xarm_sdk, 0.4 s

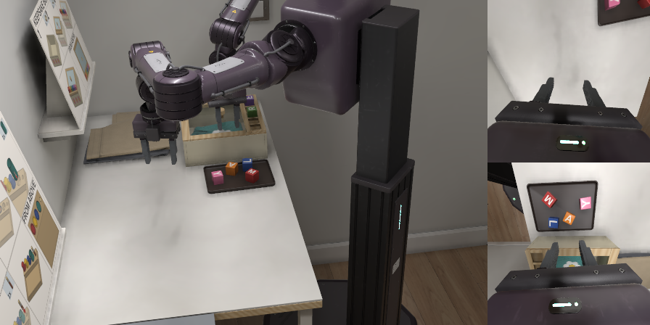R 359 56 153, 0 0 -100, 69 72 0, 40. L 352 360 197, 0 0 -100, -88 -47 0, 58. Base. Camera -719 1446 1096, 51 -69 -52, -82 -57 -5
right.set_servo_cartesian([359.2, 55.9, 153.4, -179.8, 0.1, 136.2])
right.set_gripper_position(309)
left.set_servo_cartesian([352.1, 360.1, 197.2, 179.8, -0.2, -62.0])
left.set_gripper_position(450)
base.move(0.0, 0.0, 0.0)

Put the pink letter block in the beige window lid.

right.set_servo_cartesian([351.4, 102.5, 142.7, -180.2, 0.1, 137.7])
left.set_servo_cartesian([352.2, 359.8, 197.2, 179.8, -0.2, -62.0])
